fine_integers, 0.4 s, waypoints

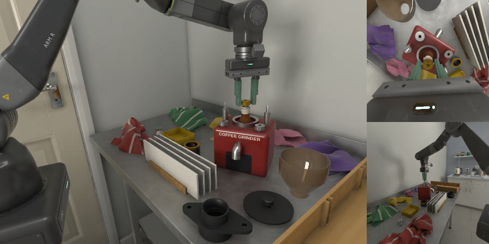R 695 -23 210, 0 0 -100, -97 25 0, 33. Base. Camera 306 -564 396, 31 88 -35, 93 -36 -7
69546,-2348,20960,19281,-24762,14,3317,0,0,0

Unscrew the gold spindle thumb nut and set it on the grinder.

69533,-2380,20971,8631,-30200,4,1617,11,2,0
